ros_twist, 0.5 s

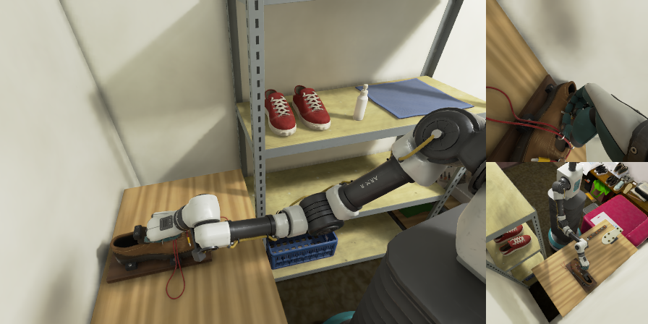R 601 -483 101, 17 -43 -89, 96 -12 24, 0, tips 17 37 106, 19 53 107, 6 43 74, -10 40 66, -22 39 59. Base. Camera 501 34 734, -26 -74 -62, -93 37 -6

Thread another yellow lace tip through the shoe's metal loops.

twist: {linear: {x: 0.007, y: 0.025, z: -0.013}, angular: {x: -0.09, y: -0.04, z: 0.08}}
gripper: {position: 0.000}
thumb: {thumb_x: 0.000, thumb_y: 0.001, thumb_z: 0.002}
index: {index_x: 0.000, index_y: -0.003, index_z: 0.002}
middle: {middle_x: 0.000, middle_y: 0.000, middle_z: -0.007}
ring: {ring_x: 0.000, ring_y: 0.000, ring_z: -0.005}
little: {little_x: 0.000, little_y: 0.002, little_z: -0.005}
cmd_vel: {linear: {x: 0.000, y: 0.000}, angular: {z: 0.000}}
